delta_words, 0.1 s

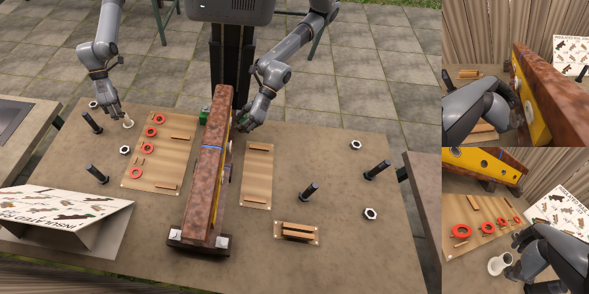R -414 703 592, 0 100 0, 28 -1 -96, 40, tips 17 18 124, 26 75 125, 6 75 125, -13 40 67. L 65 672 505, -64 77 -1, -1 1 100, 20, tips 17 -29 123, 25 -65 125, 6 -65 125, -13 -40 67. Base. Camera 795, 0 86 51, 100 0 0

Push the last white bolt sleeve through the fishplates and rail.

R right 3 down 21 away 3 tipaway 0 close 8t500504500i500495500m500495500r500500500 L right 16 up 6 near 2 tipaway 0 open 1t500500500i500500500m500500500r500500499 B500500500
